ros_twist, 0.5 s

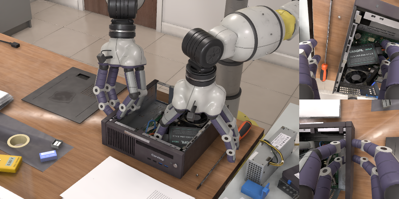R 998 122 81, 30 21 -93, 10 -98 -19, 10, tips 29 -18 233, 29 18 233, -29 20 233, -29 -7 233. L 940 378 44, -7 -1 -100, 31 -95 -1, 202, tips 29 115 235, 29 -115 234, -29 -116 235, -29 115 234. Camera 1924 924 930, -67 -50 -55, -61 79 2

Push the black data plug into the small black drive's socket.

right_twist: {linear: {x: 0.000, y: 0.000, z: 0.000}, angular: {x: 0.00, y: 0.00, z: 0.00}}
right_gripper: {position: 0.000}
right_thumb: {thumb_x: 0.000, thumb_y: 0.000, thumb_z: 0.000}
right_index: {index_x: 0.000, index_y: 0.000, index_z: 0.000}
right_middle: {middle_x: 0.000, middle_y: 0.000, middle_z: 0.000}
right_ring: {ring_x: 0.000, ring_y: 0.000, ring_z: 0.000}
left_twist: {linear: {x: 0.001, y: -0.001, z: 0.009}, angular: {x: 0.00, y: 0.00, z: 0.00}}
left_gripper: {position: 0.202}
left_thumb: {thumb_x: 0.000, thumb_y: 0.000, thumb_z: 0.000}
left_index: {index_x: 0.000, index_y: 0.000, index_z: 0.000}
left_middle: {middle_x: 0.000, middle_y: 0.000, middle_z: 0.000}
left_ring: {ring_x: 0.000, ring_y: 0.000, ring_z: 0.000}
